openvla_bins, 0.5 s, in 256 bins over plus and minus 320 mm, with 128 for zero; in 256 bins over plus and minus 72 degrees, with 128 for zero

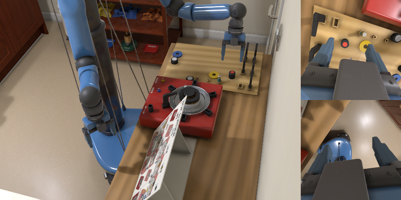R -195 150 1434, 9 73 68, -83 43 -35, 94. L 386 -199 1700, -1 87 49, -98 -10 17, 74. Base. Camera 1259, -8 -70 -71

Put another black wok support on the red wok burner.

128 128 128 128 128 128 255 157 123 151 123 136 134 202 128 128 128
